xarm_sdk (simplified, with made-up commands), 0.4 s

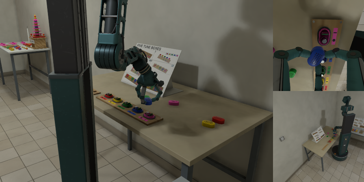R 181 155 66, -4 2 -100, -98 -20 3, 41, tips 0 -31 136, 23 14 136, -24 14 136. Base. Camera 162 -935 495, -2 95 -32, 100 3 0
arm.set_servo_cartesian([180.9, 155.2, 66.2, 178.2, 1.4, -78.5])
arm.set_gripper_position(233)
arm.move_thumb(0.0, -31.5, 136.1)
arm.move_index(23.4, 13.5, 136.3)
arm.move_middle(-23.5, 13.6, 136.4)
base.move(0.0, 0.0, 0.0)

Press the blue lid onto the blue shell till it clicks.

arm.set_servo_cartesian([139.4, 171.9, 58.9, 179.5, 1.1, -53.0])
arm.set_gripper_position(147)
arm.move_thumb(0.0, -26.4, 134.1)
arm.move_index(20.4, 7.5, 133.4)
arm.move_middle(-20.5, 7.6, 134.3)
